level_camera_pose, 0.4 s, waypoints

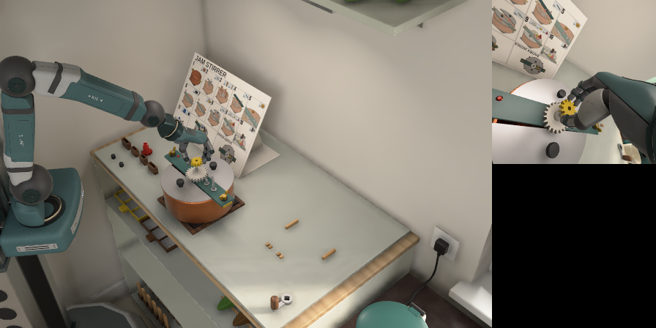R -191 1078 1326, 0 100 0, 96 0 29, 31, tips 15 22 124, 24 70 126, 6 67 126. Base. Camera 1270, -2 64 77, 100 4 0
R452770582500600500596500529031t500500500i500500500m500500500 B500500500

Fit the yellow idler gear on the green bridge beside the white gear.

R462772569500600499598500519016t501512498i499492498m500497499
